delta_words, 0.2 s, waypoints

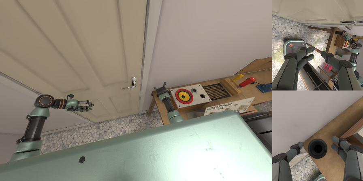R 252 784 469, 24 81 54, 91 1 -42, 76, tips 0 -47 145, 12 46 147, -12 46 147. L -325 612 232, 64 74 19, 69 -66 30, 17, tips 0 17 145, 12 -16 147, -12 -17 147. Base. Camera 1670, 0 86 51, 100 0 0

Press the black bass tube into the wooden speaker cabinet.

R left 2 down 22 ccw 1 open 1t500500500i500500500m500500500 L right 0 close 1t500500500i500500500m500500500 B500500500
